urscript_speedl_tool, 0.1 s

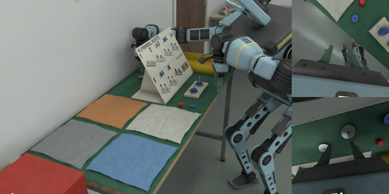R -33 685 1698, 9 100 -4, 45 0 89, 58. L 296 598 1233, -1 100 0, 2 0 100, 47. Base. Camera 721, -2 46 89, 100 4 0

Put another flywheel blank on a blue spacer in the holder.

speedl(in_tool([-0.009, -0.112, 0.005, 0.00, 0.00, 0.00]), a=5) # right
rq_move(120) # right
speedl(in_tool([0.000, 0.000, 0.000, 0.00, 0.00, 0.00]), a=5) # left
rq_move(146) # left
set_base([0.000, 0.000, 0.00])
